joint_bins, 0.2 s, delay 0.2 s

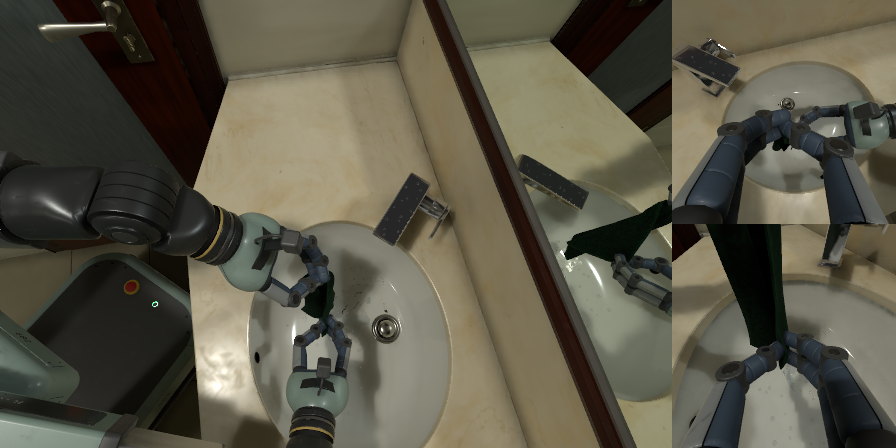R joints 71 75 86 57 -87 -17, 396 -546 819, 76 36 -54, 43 -90 2, 0, tips 0 -6 146, 12 4 147, -12 4 147. L joints -59 96 190 7 -54 80, 432 -499 963, 27 -62 -74, -92 -40 0, 0, tips 0 3 142, 12 -1 143, -12 -9 146. Torso joints 573. Camera 346 -554 1451, 32 14 -94, 54 -84 6

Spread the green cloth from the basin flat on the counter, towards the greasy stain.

124 141 135 122 126 120 0 128 128 128 128 128 128 128 128 128 129 124 114 132 136 122 0 128 128 128 128 128 128 128 128 128 128
